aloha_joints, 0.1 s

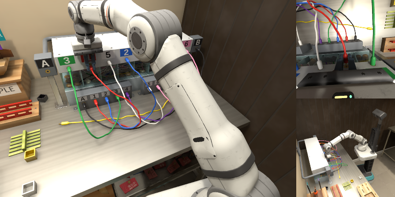R joints -25 46 55 0 79 16, 677 294 221, 0 0 -100, -16 99 0, 13. Torso joints 508. Base. Camera -1 259 615, 71 -25 -65, -28 -96 7
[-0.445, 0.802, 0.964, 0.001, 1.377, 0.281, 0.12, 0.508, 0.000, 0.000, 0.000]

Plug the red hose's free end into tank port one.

[-0.442, 0.833, 0.908, 0.002, 1.403, 0.279, 0.00, 0.508, 0.000, 0.000, 0.000]
